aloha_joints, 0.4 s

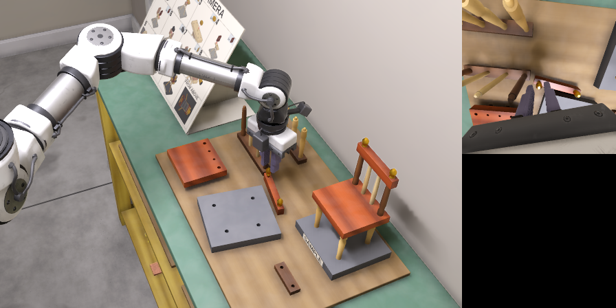R joints -46 100 101 86 -99 -79 -56, 821 40 76, 4 1 -100, 29 -96 0, 21. Torso joints 614. Base. Camera 323 -761 1020, 32 64 -70, 90 -43 2
[-0.803, 1.753, 1.756, 1.505, -1.735, -1.377, -0.973, 0.19, 0.614, 0.000, 0.000, 0.000]

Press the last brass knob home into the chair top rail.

[-0.786, 1.745, 1.751, 1.466, -1.766, -1.414, -0.948, 0.19, 0.614, 0.000, 0.000, 0.000]
